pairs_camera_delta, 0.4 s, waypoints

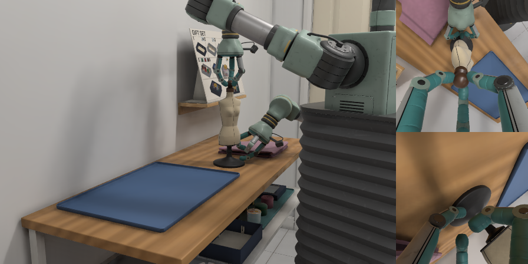R 163 92 1453, -61 79 -5, -73 -59 -36, 10, tips 0 -1 146, 16 10 108, -17 10 108. L 112 -174 1387, 1 98 19, 72 13 -68, 20, tips 0 17 145, 15 -13 145, -16 -6 146. Base. Camera 1228, -1 -98 -19

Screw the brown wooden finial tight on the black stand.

R: position x=+1 y=+4 z=+1 rotation rx=+0.0 ry=+0.2 rz=-0.4 grip=+6 thumb thumb_x=+0 thumb_y=-9 thumb_z=+5 index index_x=-1 index_y=-1 index_z=+0 middle middle_x=+0 middle_y=+0 middle_z=+0 | L: position x=+0 y=+0 z=-1 rotation rx=+0.0 ry=+4.1 rz=+0.7 grip=-15 thumb thumb_x=+0 thumb_y=-12 thumb_z=-6 index index_x=-12 index_y=+21 index_z=-11 middle middle_x=+21 middle_y=+2 middle_z=-11 | base forward=+0 left=+0 turn_left=+0.0
